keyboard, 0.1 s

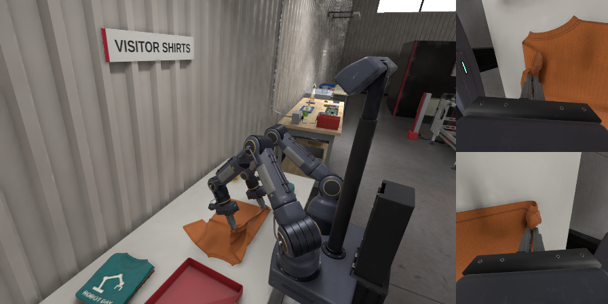R 239 837 1184, 46 86 -21, 78 -51 -36, 5. L 57 775 929, 37 88 -29, -69 47 55, 2. Base. Camera 889, 2 39 92, 100 -4 0

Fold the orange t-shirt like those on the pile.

R> d1 z2 L> x2
